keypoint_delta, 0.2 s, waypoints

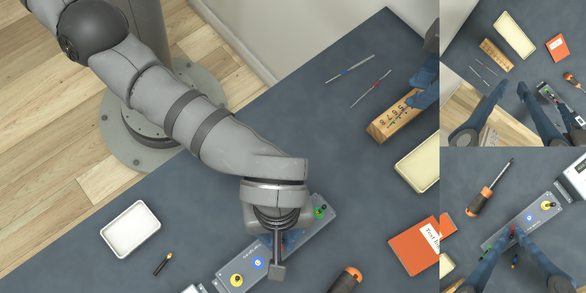R 106 752 118, 16 97 -16, -98 14 -12, 7. L 324 604 337, 0 100 0, -28 0 -96, 22. Camera 821, 0 93 37, 100 0 0

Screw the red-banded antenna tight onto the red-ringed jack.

R500500500491499488509501515 L500500500
